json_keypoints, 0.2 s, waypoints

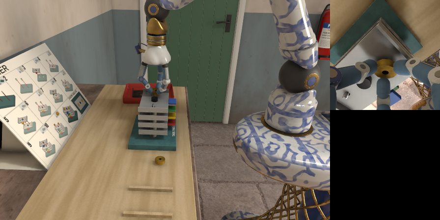R 494 -41 162, 1 0 -100, -95 -30 -1, 20, tips 0 -19 146, 17 11 145, -14 6 145. Base. Camera 440 758 487, 3 -89 -45, -100 -4 2
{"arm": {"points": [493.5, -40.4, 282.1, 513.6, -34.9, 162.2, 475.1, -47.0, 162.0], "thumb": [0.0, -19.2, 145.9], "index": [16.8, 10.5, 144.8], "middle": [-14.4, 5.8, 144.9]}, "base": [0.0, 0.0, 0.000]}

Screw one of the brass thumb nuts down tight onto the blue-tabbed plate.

{"arm": {"points": [503.7, -52.3, 281.4, 507.3, -38.4, 161.6, 482.8, -46.1, 162.7], "thumb": [1.0, -11.5, 142.8], "index": [6.8, 3.4, 140.4], "middle": [-5.4, 1.4, 139.7]}, "base": [-0.1, -0.4, 0.001]}
